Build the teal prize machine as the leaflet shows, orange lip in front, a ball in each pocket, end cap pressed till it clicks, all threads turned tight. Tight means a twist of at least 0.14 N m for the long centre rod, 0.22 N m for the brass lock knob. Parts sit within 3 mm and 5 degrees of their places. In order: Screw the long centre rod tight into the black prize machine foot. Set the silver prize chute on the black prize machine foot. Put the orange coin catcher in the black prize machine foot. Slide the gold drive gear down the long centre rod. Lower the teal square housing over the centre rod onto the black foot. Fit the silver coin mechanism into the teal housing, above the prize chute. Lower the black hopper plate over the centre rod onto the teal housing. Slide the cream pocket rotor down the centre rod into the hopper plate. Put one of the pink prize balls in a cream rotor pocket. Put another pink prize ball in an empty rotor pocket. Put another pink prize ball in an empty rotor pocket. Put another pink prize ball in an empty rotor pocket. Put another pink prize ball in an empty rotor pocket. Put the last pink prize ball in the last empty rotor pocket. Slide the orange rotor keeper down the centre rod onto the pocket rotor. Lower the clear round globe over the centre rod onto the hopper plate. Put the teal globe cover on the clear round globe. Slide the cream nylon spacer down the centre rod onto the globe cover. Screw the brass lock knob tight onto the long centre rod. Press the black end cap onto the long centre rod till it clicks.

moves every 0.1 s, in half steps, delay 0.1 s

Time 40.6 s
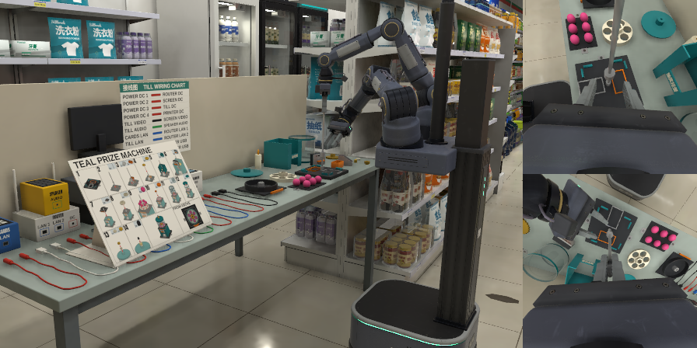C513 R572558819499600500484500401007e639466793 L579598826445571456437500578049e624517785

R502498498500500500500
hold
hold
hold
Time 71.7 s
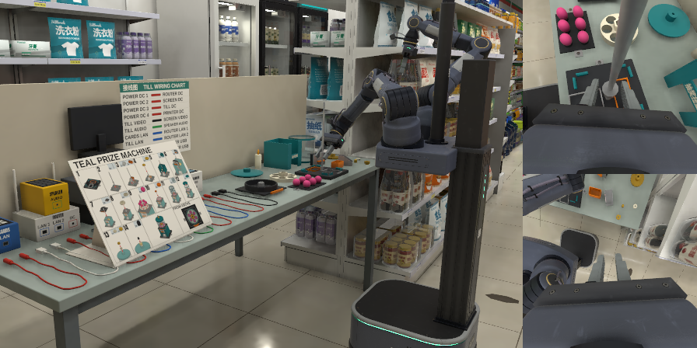C513 R668513856479598505525500597019e743486818 L569611817445571456438500578035e626521786

hold
hold
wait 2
L500498498500508500500
L500500500500516500500
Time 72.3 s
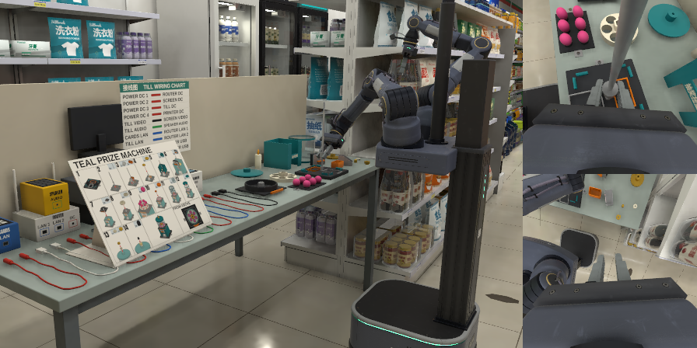C513 R668513856479598505525500597019e743486818 L569611817445571456438500579026e626521786

L498498500500526500500
L498498502500534500500
L498500502500538500500
L498498502500540500500
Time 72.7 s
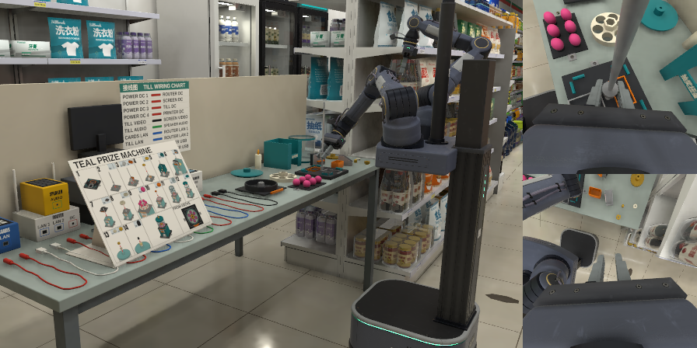C513 R668513856479598505525500597019e743486818 L568611818437571468454500589026e632515785

L498498502500540500500
L498498502500540502500
L500498504500540500500
L502498504500540500500
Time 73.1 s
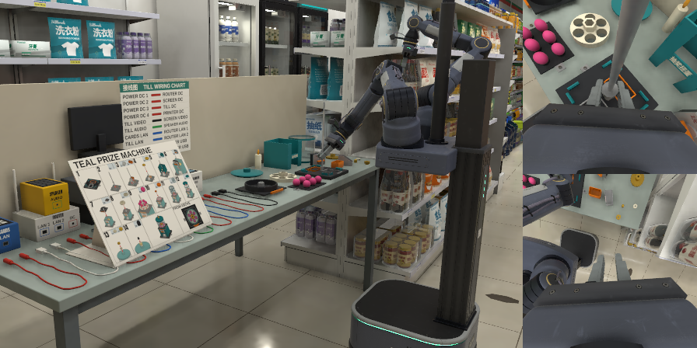C513 R668513856479598505525500597019e743486818 L568611819431571486481500598026e637511783

L502498504500540500500
L502498504500538500500
L500498504500538500500
L502498504500540500500
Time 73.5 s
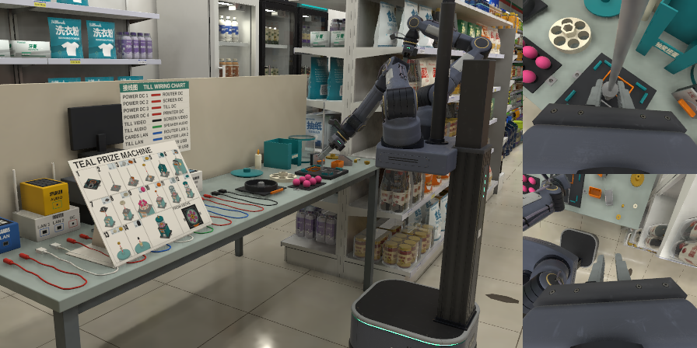C513 R668513856479598505525500597019e743486818 L568611820430571506508500600026e644508781

L502498504500540500500
L502498502500540500500
L502498502500538500500
L504498502500534500500
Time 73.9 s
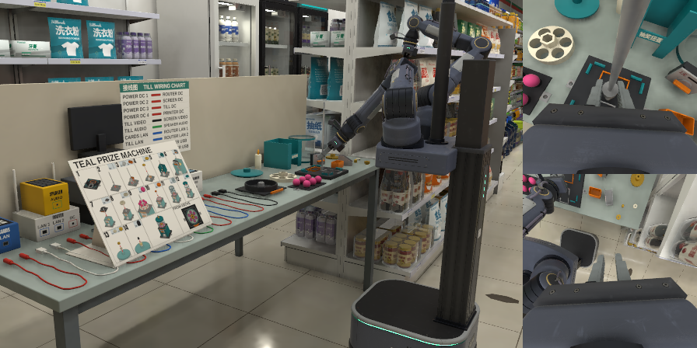C513 R668513856479598505525500597019e743486818 L568611821434571525536500593026e654512780

L504498500500528500500
L502498500500520502500
L500498500500510502500
hold
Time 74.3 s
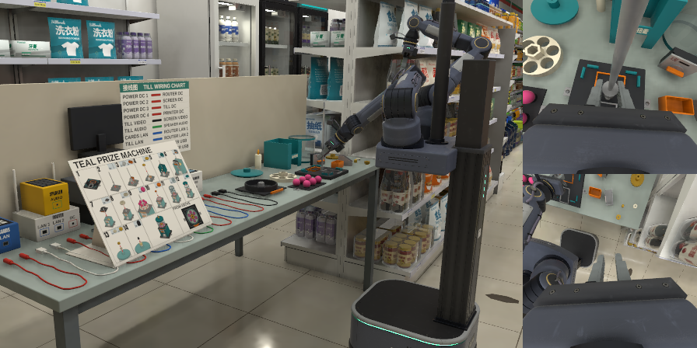C513 R668513856479598505525500597019e743486818 L569611821439571536551500586026e660520779

L500498498500502500500
hold
hold
L500498498500502500515
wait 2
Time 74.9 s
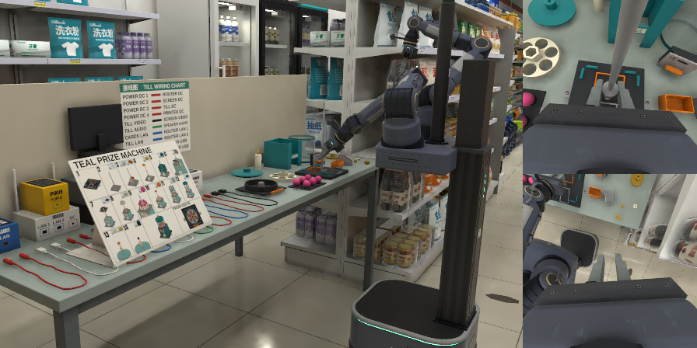C513 R668513856479598505525500597019e743486818 L569611821440571537552500585026e661520779

hold
hold
hold
R482498482 L512486490
R458498464 L526470482
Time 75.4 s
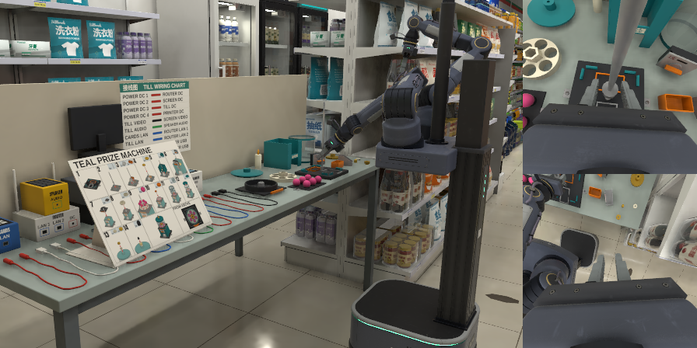C513 R667513856479598505525500597019e742486818 L569611821440571537552500585041e662519778

R436498446e472474508 L534458476
R420498436e462468510 L536454472498498498500
R412498430e452460506 L534448464494494490500
R412498428e446456502 L528444452490488482500
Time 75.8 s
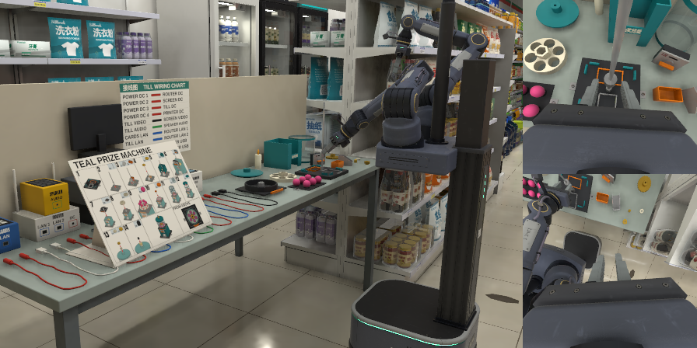C513 R653513845480598505525500597019e734478820 L577602816440572536552500586041e663503772

R412498428e442454498 L516444436488486478500
R410498428e434454494 L506442422486484474500
R412498428e428454488 L500442412486484472500
R410498426e424454484 L498442408488484472500
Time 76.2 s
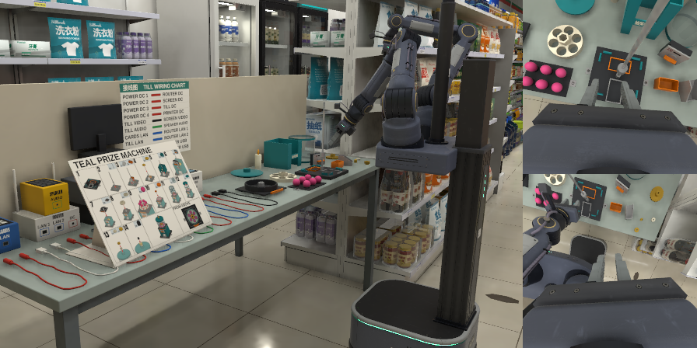C513 R634513829480598505525500597019e720468818 L580590802451584523542500591041e631471755

R414498428e422458478 L500446410488484472500
R414498428 L500446410488484472500
R414498430500500500500 L498448412490484472500
R420498434 L500452418490486474500
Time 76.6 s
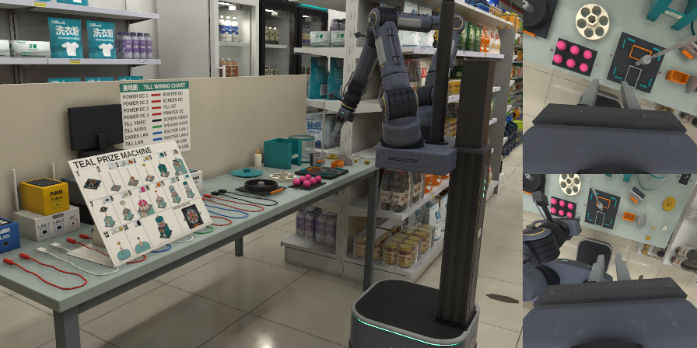C513 R615513814480598505525500597019e702459812 L580578783467594511532500595041e609459729

R436498448 L500462438492488480500
R460498466 L502474458494492486500
R482498484 L502486478498496492500
R496498494
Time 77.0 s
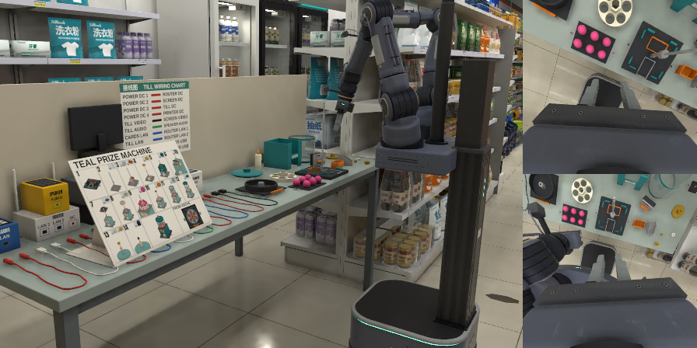C513 R602513804481598505525500597019e692456807 L580571772479598505525500597041e605457715

hold
hold
hold
hold
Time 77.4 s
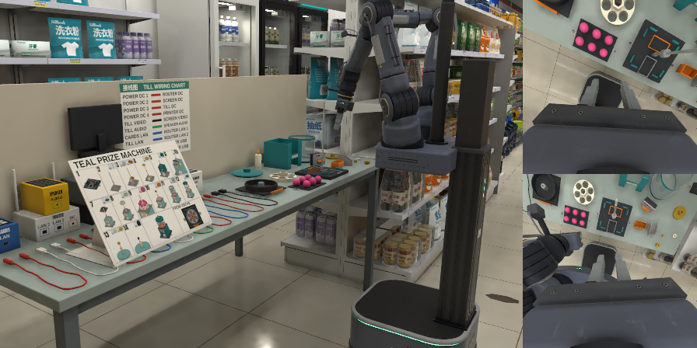C513 R602513804480598505525500597019e692456807 L580571771480598505525500597041e605457715

R504500500 L502500500
hold
hold
R502498500
hold
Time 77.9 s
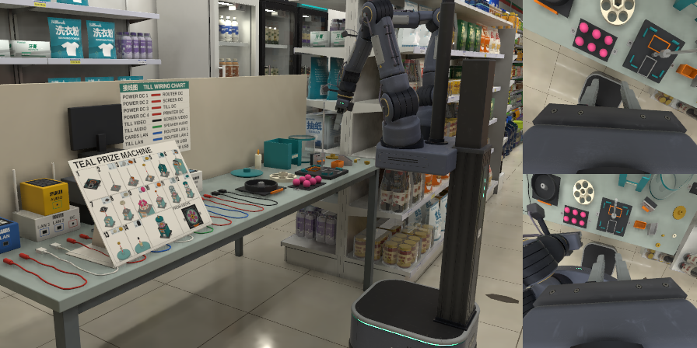C513 R602513805480598505525500597019e692456808 L580571771480598505525500597041e605457716

R502498498
B507494500
B520484500
B531476501
B537471501
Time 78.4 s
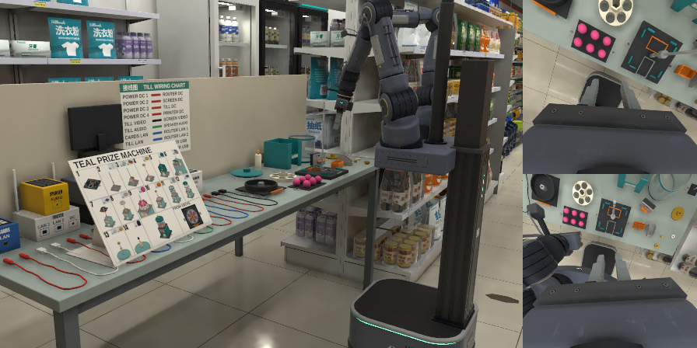C513 R601513810480598506525499597019e689456817 L578571777480598506525499597041e602457725

B535472501
B528478501
B516488500
L504496492500500500500
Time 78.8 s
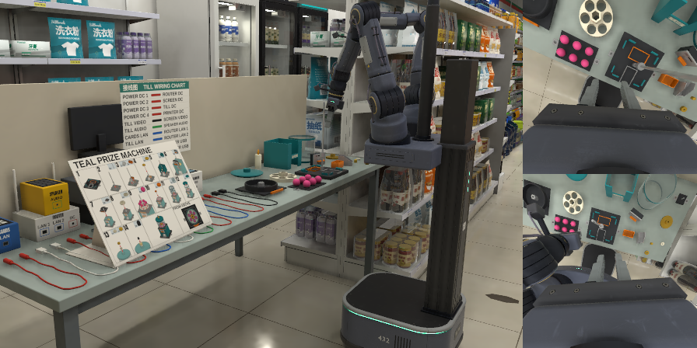C513 R595514829480598505524500597019e685456831 L572571795480598505524500597041e597457739

hold
hold
hold
hold
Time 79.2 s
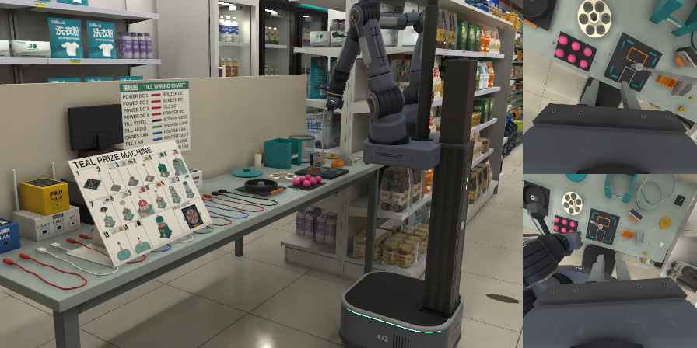C513 R595513827480598505524500597019e684456831 L572571794480598505525500597041e597457739

hold
hold
R506518508500500500540 L484488488500506500500
R508540520500500498540 L464476476500514500500
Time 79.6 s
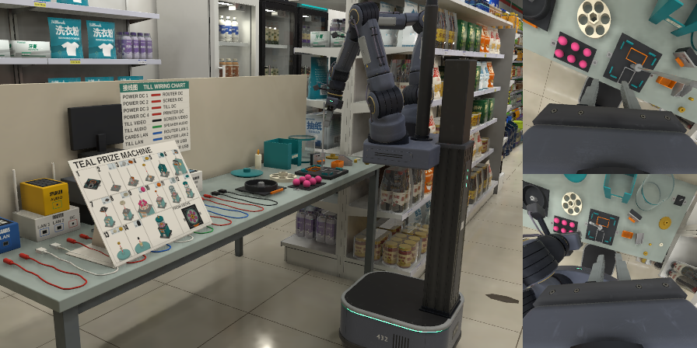C513 R595514828480598505524500597019e685456831 L572571794480598505525500597041e597457738

R512564532500500498540 L442462464500522500500
R514578538500500498540 L430452456500528500500
R518586544498500496538 L422448452500532500500
R518588546498500496500 L420448450500532500500
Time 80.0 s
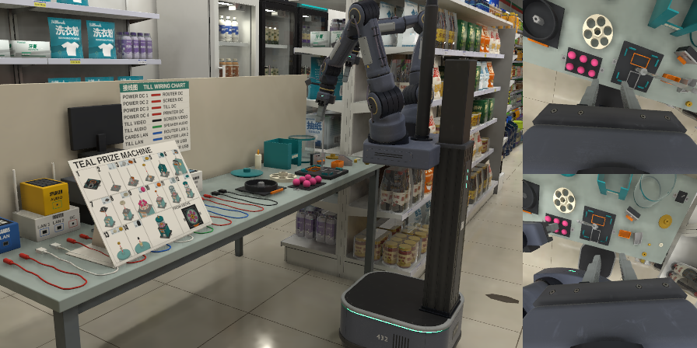C513 R597529836482598505524500597048e684456832 L559562786482598509542500591041e595457723

R516590546500500496500 L420448452500532502500
R518590546500500496500 L422446452500532502500
R518590548 L420446450500532502500
R518588546500500498500 L420448450500532500500
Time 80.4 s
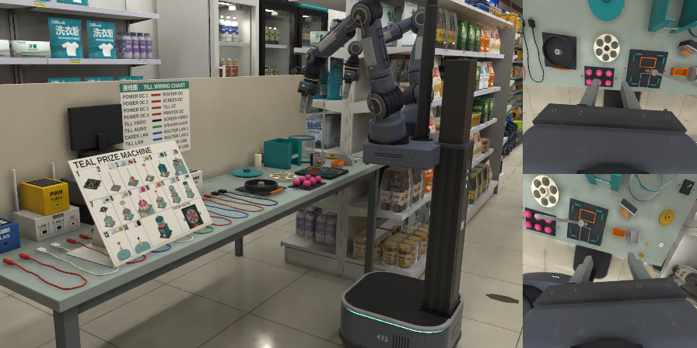C513 R600549846485599503524500597064e677456832 L541551776484598513562500578041e595458714

R518586546500500496500 L426450454498532500500
R518586546500500496500 L430452456498530502500
R518586546500500498500 L446464466500522502500
R518588544500500498500 L464476476500514500500
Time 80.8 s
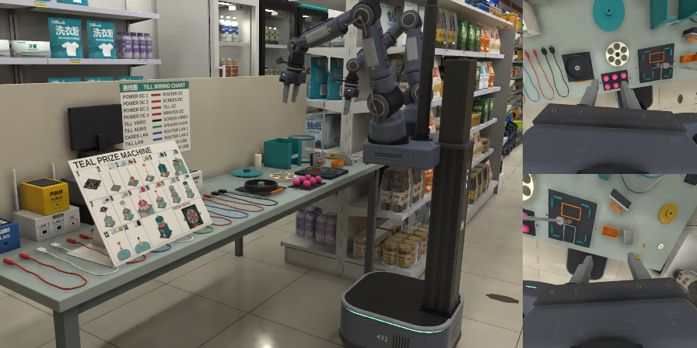C513 R603568856488599503524500597064e663458835 L525540766487598516578500563041e593459713

R516588544500500496500 L484488490500508500500
R516588544500500496500
R516590544498500498500
R516590542498500498500 L504498500
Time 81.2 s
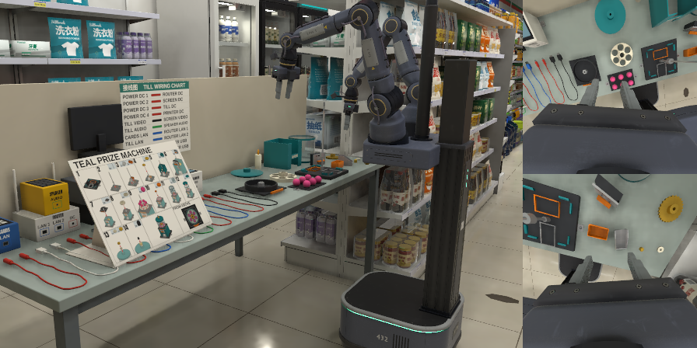C513 R606588866491600502524500597064e648466845 L521538764488598517581500559041e592459714

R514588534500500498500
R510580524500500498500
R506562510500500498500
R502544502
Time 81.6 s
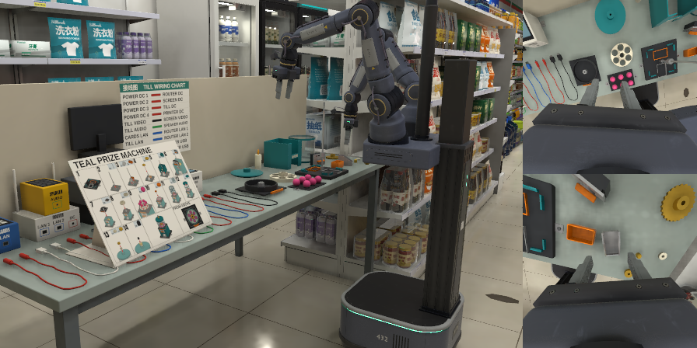C513 R609607873493600501524501597064e638477855 L521538764488598517581500559041e592459714

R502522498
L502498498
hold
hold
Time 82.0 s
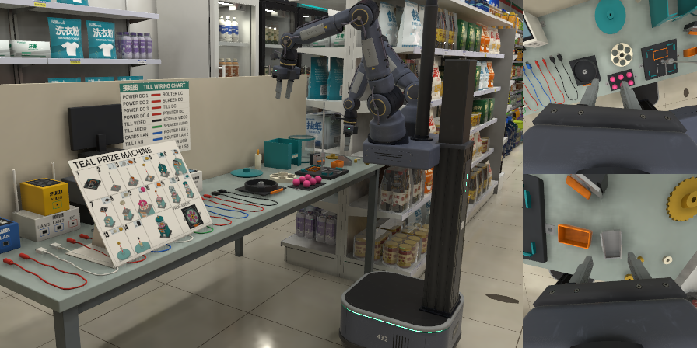C513 R609611873493600501524500597064e636479856 L522538764488598517581500559041e592459714

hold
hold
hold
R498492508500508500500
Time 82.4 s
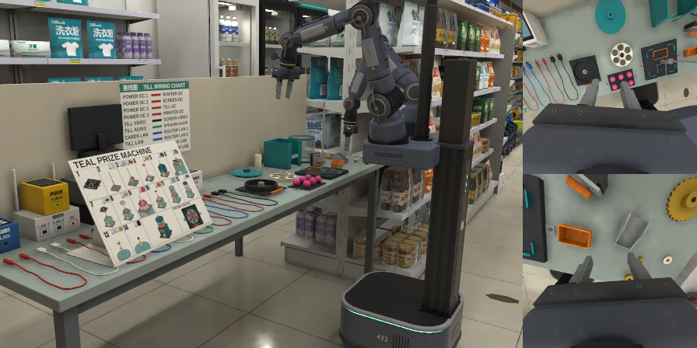C513 R609611873493600501524500597064e636479856 L521538764488598517581500559041e592459714

R494486518500518500500
R490478528500526500500
R488474538502532500500e494492486
R488474542502534500500e492496486
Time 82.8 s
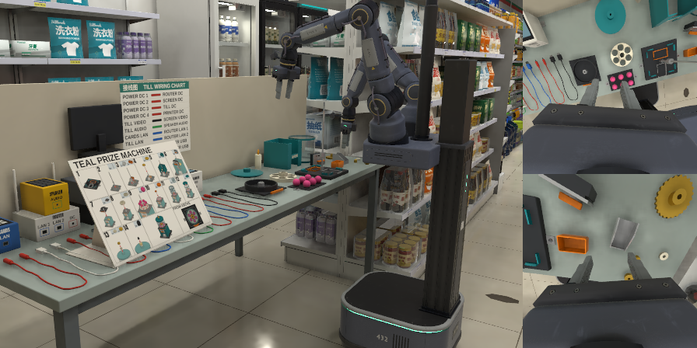C513 R607607879494600503541500591064e636478854 L522538764488598517581500559041e592459714

R486480538500534500500e490500490
R492498528500532500500
R496516516500526500500
R498528508502514500500
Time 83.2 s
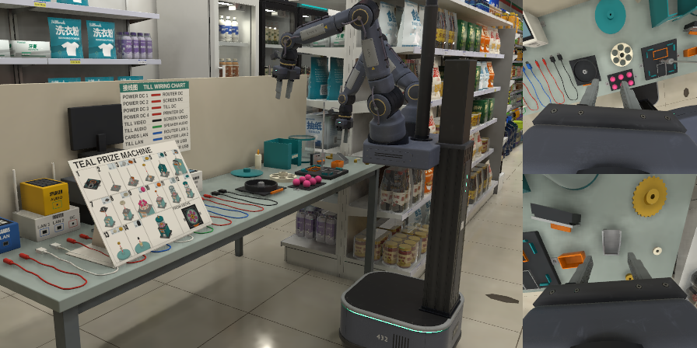C513 R604606885495600504561500579064e633479854 L521538764488598517581500559041e592459714

R500532502500506500500
R502522498
hold
hold
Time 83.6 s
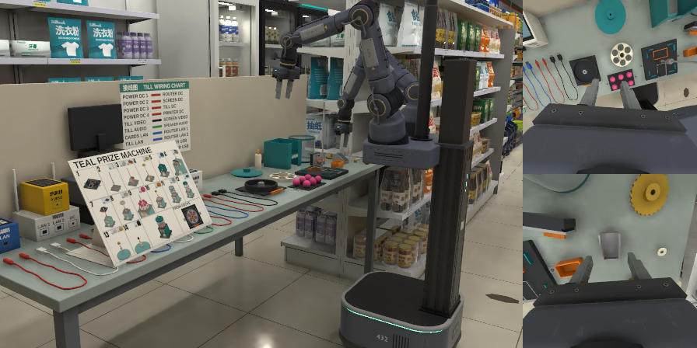C513 R604611885495600504563500577064e631483855 L521538764488598517581500559041e592459714

hold
hold
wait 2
R502522502502502502500
R502546504
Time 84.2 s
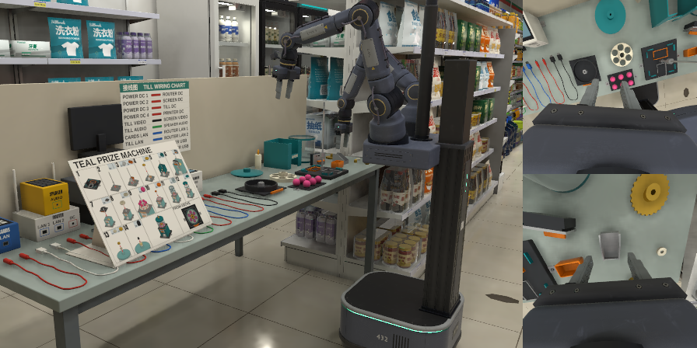C513 R604613885495600505564500577064e630484856 L522538764488598517581500559041e592459714

R502560502500502500500
R500562500
R502552500
R502536498
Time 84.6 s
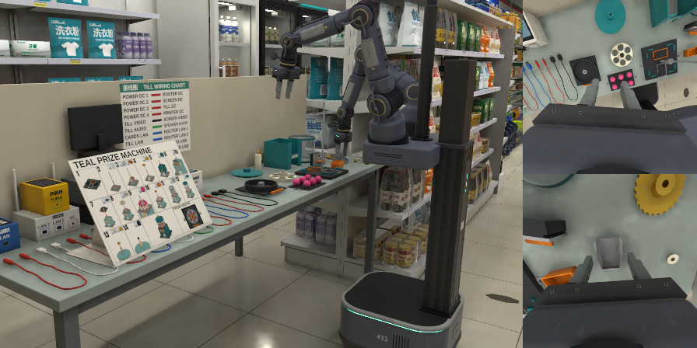C513 R604626886495600505564500577064e625494861 L521538764488598517581500559041e592459714

R502518498
hold
hold
R502498500500500502460
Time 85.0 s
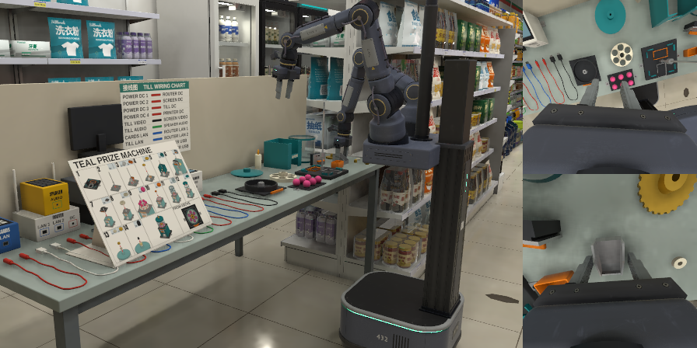C513 R604628886495600505564500577064e624496862 L522538764488598517581500559041e592459713

R502498500500500502460
R502498500500500500460
R500498498500500500460
R500498498500500500460
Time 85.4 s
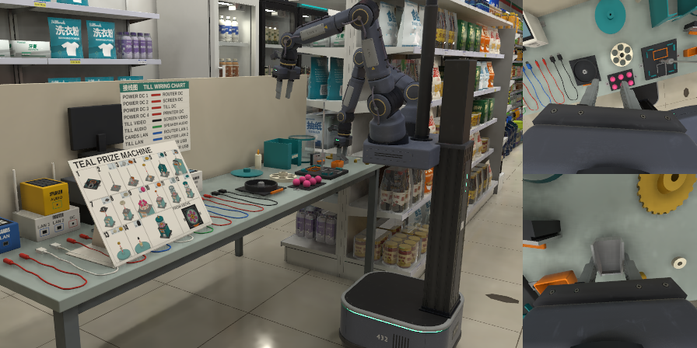C513 R604628886494600505564500576044e625496863 L522538764488598517581500559041e592459714

R502498500500500500490
R502498500500500500490
R502498500500500500490
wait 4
R500476498
R500452496
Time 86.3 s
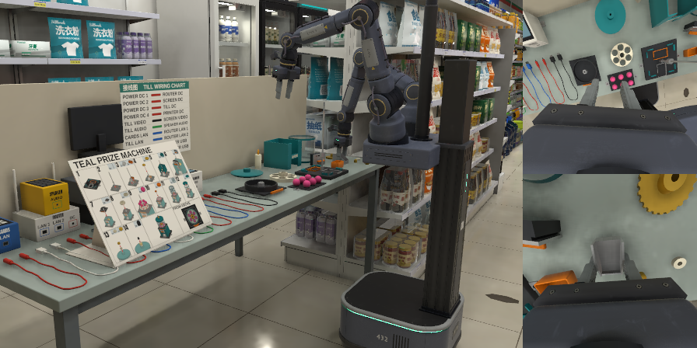C513 R604628886495600504564500576044e625494862 L522538764488598517581500559041e592459713

R500440486
R498446472500498500500
R490456440500496500500
R484468410
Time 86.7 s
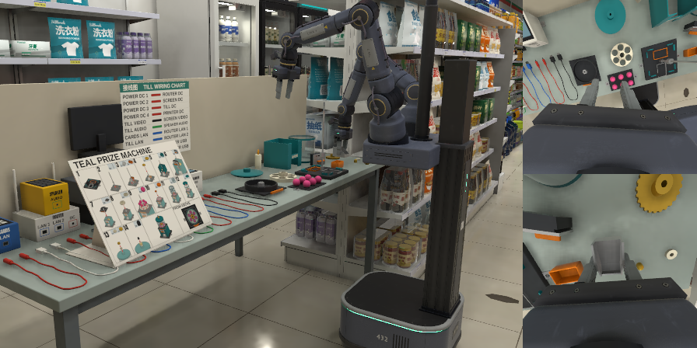C513 R603616881494600505564500577044e627484854 L522538764488598517581500559041e592459714

R483478394502496500500
R481482388500496500500
R483484390500496500500
R483486392500496500500
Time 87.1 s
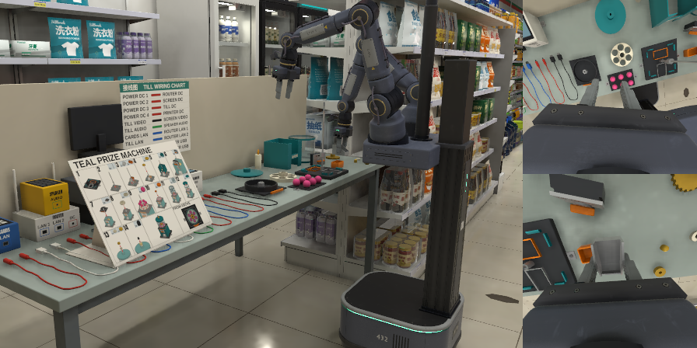C513 R599612858494600505562500579044e622478837 L521538764488598517581500559041e592459714

R483488390498496500500
R483488388498496500500
R481490390500496500500
R481490390500496500500
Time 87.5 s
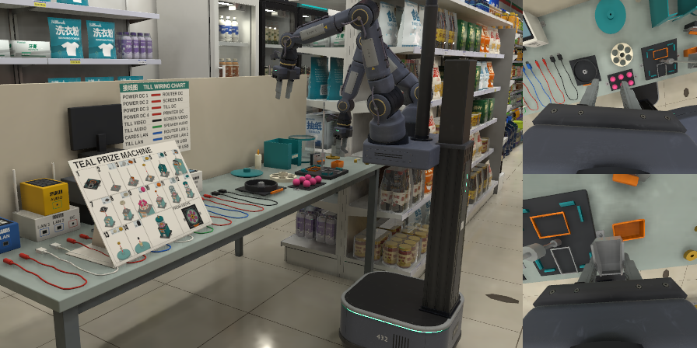C513 R595609835494600505559500581044e619476818 L521538764488598517581500559041e592459714

R479492392500496500500
R479498398500496500500
R478510424498496500500
R480524454498496502500
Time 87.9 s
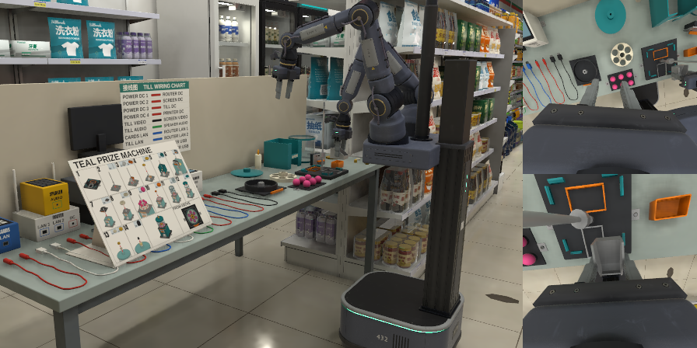C513 R590609812495600505557499582044e618477799 L521538764488598517581500559041e592459714

R478536486
R478540508
R478538516
R484530514
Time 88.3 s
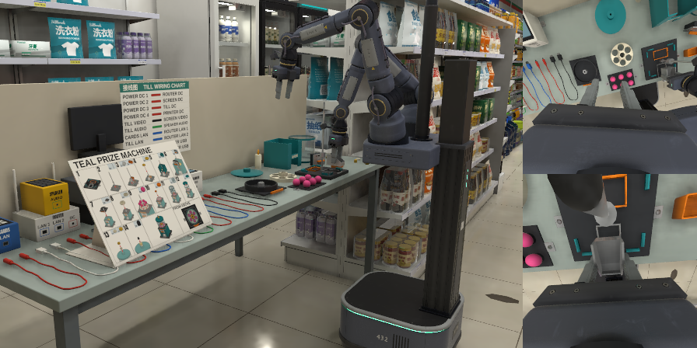C513 R585617810494600504556500583044e611485800 L521538764488598517581500559041e592459714

R492514508
hold
R502498500
hold
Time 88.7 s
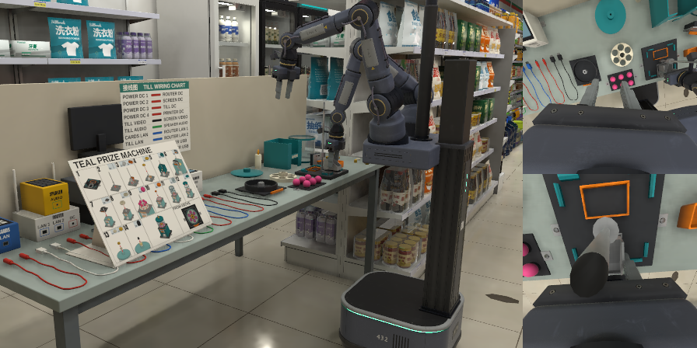C513 R583620811494600504556500583044e609487801 L521538764488598517581500559041e592459714

hold
hold
hold
hold
R502498502
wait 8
R502504502
R504510502
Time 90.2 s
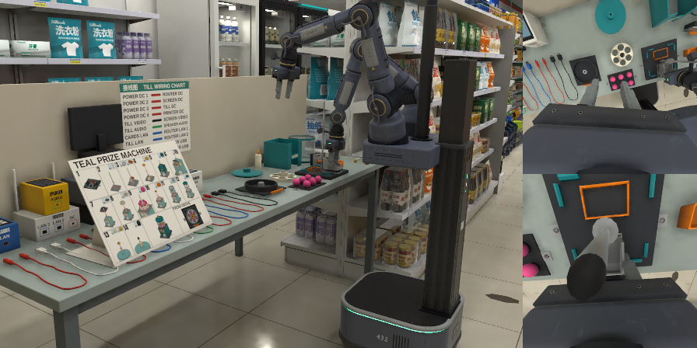C513 R583621812494600504556500583044e609487801 L521538764488598517581500559041e592459714

R504516500
R502516500
R502510500
hold
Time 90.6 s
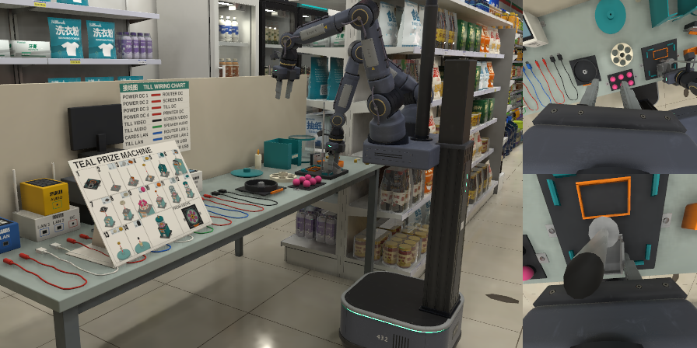C513 R583624812494600504556500583044e607490802 L521538764488598517581500559041e592459714

hold
R502500502500500500514
hold
hold
hold
